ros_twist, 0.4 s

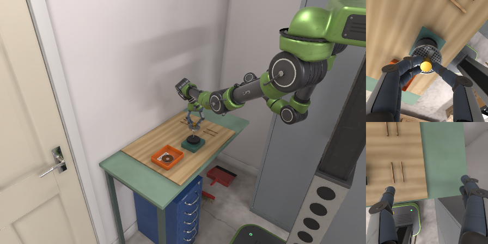R 531 -346 1024, 41 -11 -91, -3 -99 11, 126, tips 0 -75 145, 12 74 147, -12 74 146. L 606 -48 1029, 0 1 -100, -90 -43 0, 17, tips 0 18 145, 12 -16 146, -12 -17 147. Base. Camera -57 962 1795, 50 -68 -53, -80 -60 2

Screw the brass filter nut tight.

right_twist: {linear: {x: 0.000, y: 0.000, z: 0.000}, angular: {x: 0.00, y: 0.00, z: 0.00}}
right_gripper: {position: 0.126}
right_thumb: {thumb_x: 0.000, thumb_y: 0.000, thumb_z: 0.000}
right_index: {index_x: 0.000, index_y: 0.000, index_z: 0.000}
right_middle: {middle_x: 0.000, middle_y: 0.000, middle_z: 0.000}
left_twist: {linear: {x: 0.003, y: -0.001, z: -0.001}, angular: {x: 0.00, y: -0.02, z: 2.01}}
left_gripper: {position: 0.024}
left_thumb: {thumb_x: 0.000, thumb_y: 0.013, thumb_z: 0.002}
left_index: {index_x: 0.000, index_y: -0.013, index_z: 0.002}
left_middle: {middle_x: 0.000, middle_y: -0.010, middle_z: 0.002}
cmd_vel: {linear: {x: 0.000, y: 0.000}, angular: {z: 0.000}}
